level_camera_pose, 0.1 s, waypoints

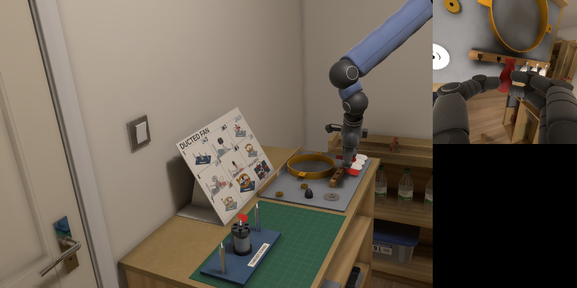R 413 610 1355, 6 91 41, 38 -40 83, 16, tips 0 -20 158, 15 19 160, -15 19 160. Base. Camera 705, -3 35 94, 100 10 0
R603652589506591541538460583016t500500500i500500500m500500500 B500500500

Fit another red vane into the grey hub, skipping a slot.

R601647587510591541543459580002t500503498i500496499m500498499
